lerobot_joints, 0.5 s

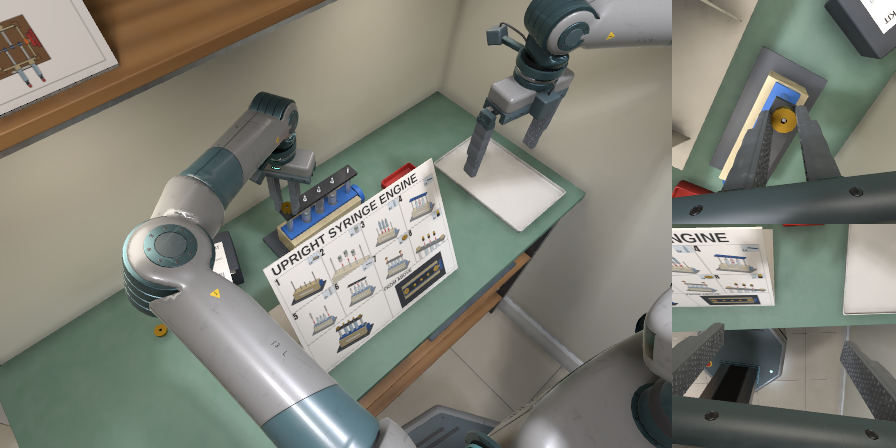R joints 122 44 -92 116 -61 97 -107, 483 -203 365, 0 0 -100, 0 -100 0, 128. L joints 105 23 -109 79 -74 80 8, 703 137 175, 0 0 -100, 69 73 0, 26. Torso joints 680. Base. Camera 138 333 977, 49 -27 -83, -49 -87 0
{"right_j1.pos": 121.6, "right_j2.pos": 43.7, "right_j3.pos": -92.4, "right_j4.pos": 115.7, "right_j5.pos": -61.1, "right_j6.pos": 97.3, "right_j7.pos": -106.5, "right_grip.pos": 100, "left_j1.pos": 104.7, "left_j2.pos": 23.3, "left_j3.pos": -109.3, "left_j4.pos": 78.6, "left_j5.pos": -74.0, "left_j6.pos": 79.5, "left_j7.pos": 8.2, "left_grip.pos": 21, "t1.pos": 679.9, "forward.pos": 0.0, "left.pos": 0.0, "turn_left.pos": 0.0}

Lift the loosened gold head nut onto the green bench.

{"right_j1.pos": 121.5, "right_j2.pos": 43.7, "right_j3.pos": -92.5, "right_j4.pos": 115.8, "right_j5.pos": -61.2, "right_j6.pos": 97.2, "right_j7.pos": -106.5, "right_grip.pos": 100, "left_j1.pos": 107.6, "left_j2.pos": 22.5, "left_j3.pos": -114.4, "left_j4.pos": 79.1, "left_j5.pos": -70.6, "left_j6.pos": 76.2, "left_j7.pos": 56.4, "left_grip.pos": 0, "t1.pos": 680.9, "forward.pos": 0.1, "left.pos": -0.1, "turn_left.pos": 0.0}
